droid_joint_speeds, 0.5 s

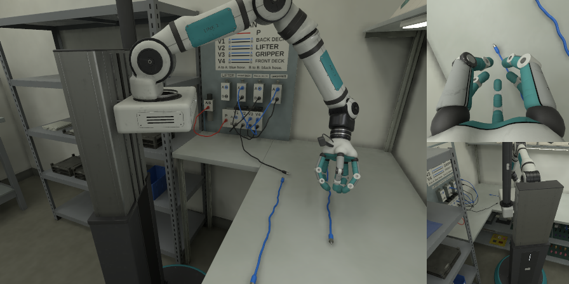R joints -2 60 84 -37 59 -39, 594 -108 129, -24 -53 -82, 31 76 -58, 38, tips 0 -27 146, 24 -8 146, 15 21 146, -16 22 146, -25 -8 146. Torso joints 895. Base. Camera 224 -713 530, 1 93 -37, 100 -2 -2

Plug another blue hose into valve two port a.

[0.01, 0.03, -0.05, -0.01, 0.03, 0.02, 0.76, 0.000, -0.001, 0.003, 0.005, -0.003, 0.001, 0.003, 0.003, 0.001, 0.001, 0.001, 0.001, -0.002, 0.000, 0.001, 0.000, 0.000, 0.000, 0.000]
